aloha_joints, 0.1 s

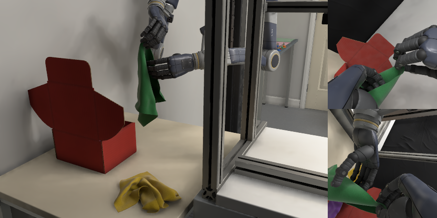R joints 7 30 -31 120 11 -95 -55, 492 -86 373, 63 -34 -70, 34 93 -14, 1, tips 15 42 122, 21 56 124, 4 59 124, -12 55 122, -28 57 109. L joints -64 -2 46 98 70 -37 16, 456 -74 302, 1 -99 -14, -100 -1 1, 55, tips 15 -12 124, 21 -82 125, 4 -82 125, -12 -82 122, -28 -84 109. Torso joints 742. Base. Camera 1452 559 549, -81 -49 -34, -51 86 -3
[-1.113, -0.026, 0.802, 1.709, 1.225, -0.641, 0.286, 0.57, 0.015, -0.012, 0.124, 0.021, -0.082, 0.125, 0.004, -0.082, 0.125, -0.012, -0.082, 0.122, -0.028, -0.084, 0.109, 0.128, 0.526, -0.537, 2.088, 0.200, -1.658, -0.966, 0.01, 0.015, 0.042, 0.122, 0.021, 0.056, 0.124, 0.004, 0.059, 0.124, -0.012, 0.055, 0.122, -0.028, 0.057, 0.109, 0.742, 0.000, 0.000, 0.000]

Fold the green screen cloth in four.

[-1.113, -0.026, 0.802, 1.708, 1.225, -0.641, 0.286, 0.57, 0.015, -0.012, 0.124, 0.021, -0.082, 0.125, 0.004, -0.082, 0.125, -0.012, -0.083, 0.122, -0.028, -0.084, 0.109, 0.128, 0.526, -0.536, 2.088, 0.200, -1.658, -0.966, 0.00, 0.015, 0.043, 0.121, 0.021, 0.055, 0.124, 0.004, 0.060, 0.124, -0.012, 0.055, 0.122, -0.028, 0.057, 0.109, 0.742, 0.000, 0.000, 0.000]
